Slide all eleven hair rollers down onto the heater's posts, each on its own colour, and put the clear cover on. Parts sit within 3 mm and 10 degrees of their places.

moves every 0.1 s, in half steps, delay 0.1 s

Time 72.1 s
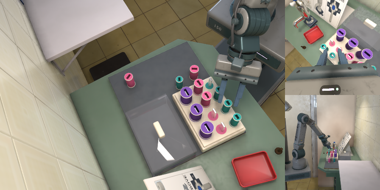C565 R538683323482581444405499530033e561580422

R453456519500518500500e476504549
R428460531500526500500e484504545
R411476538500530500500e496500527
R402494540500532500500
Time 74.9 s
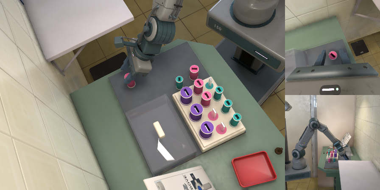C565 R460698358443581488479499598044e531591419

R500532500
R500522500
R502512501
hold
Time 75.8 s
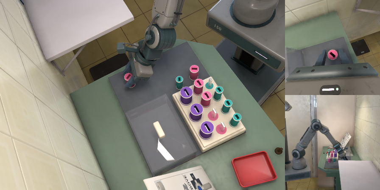C565 R460704358443581488479499598029e527594417

hold
R500498500
R501486498
R504470498
R517446492500498500500
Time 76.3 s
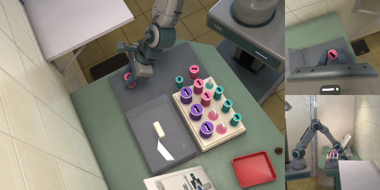C565 R461702357443581488479499598029e528593417

R531428483500494500500
R553426468500484500500
R569432460500474500500
R580442453500466500500e565474518
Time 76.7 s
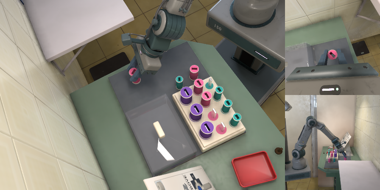C565 R469688352444581483471500596029e539587419

R585452449500464500500
R588460449500464500500
R592466447500462500500
R595470446500462500500
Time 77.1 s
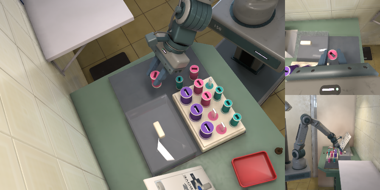C565 R491677340451581468443499582029e557581422

R593474445498462499500
R594478443498462499500
R595484446501462498500e517496507
R595494449501462498500e495500507
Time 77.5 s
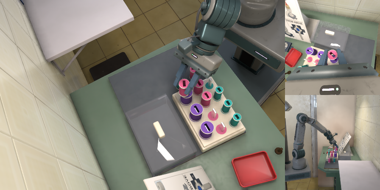C565 R509672330461581457425499566029e565579423

R589506452500462500500e478504504
R572522459500464500500
R552534470500466500500
R527534485499472497500
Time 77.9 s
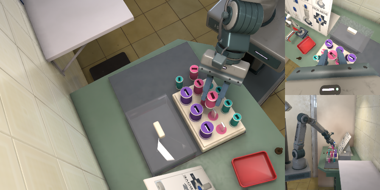C565 R527675320474582448410498543029e561580423

R511526495499482497500
R503514499500492500500
hold
hold
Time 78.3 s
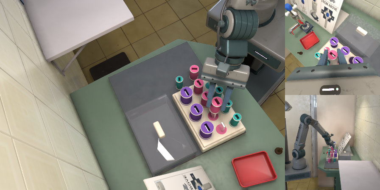C565 R529680319481582446405499532029e553582422

hold
hold
hold
R500506500
R500510500498502499500
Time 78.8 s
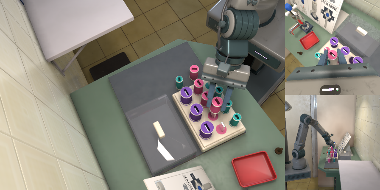C565 R529680319480582446405499533029e553582422

R501514498
R500518500
R500526500
R500534500
